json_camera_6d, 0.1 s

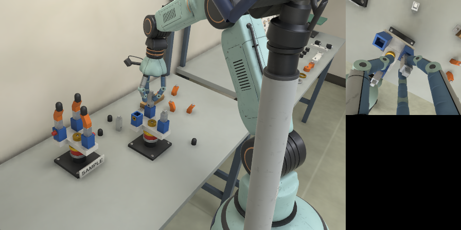R -82 -69 1174, -13 88 46, 56 -32 76, 25, tips 0 -29 147, 16 7 149, -15 6 149. Base. Camera 1609, 11 -82 -57
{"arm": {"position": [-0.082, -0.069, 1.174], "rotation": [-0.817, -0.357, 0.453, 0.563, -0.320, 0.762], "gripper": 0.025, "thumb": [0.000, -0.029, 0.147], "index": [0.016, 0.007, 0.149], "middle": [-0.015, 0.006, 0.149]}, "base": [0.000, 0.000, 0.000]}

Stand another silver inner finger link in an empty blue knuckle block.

{"arm": {"position": [-0.082, -0.063, 1.173], "rotation": [-0.813, -0.384, 0.438, 0.568, -0.357, 0.742], "gripper": 0.011, "thumb": [0.000, -0.029, 0.147], "index": [0.008, 0.006, 0.146], "middle": [-0.007, 0.006, 0.146]}, "base": [0.000, 0.000, 0.000]}
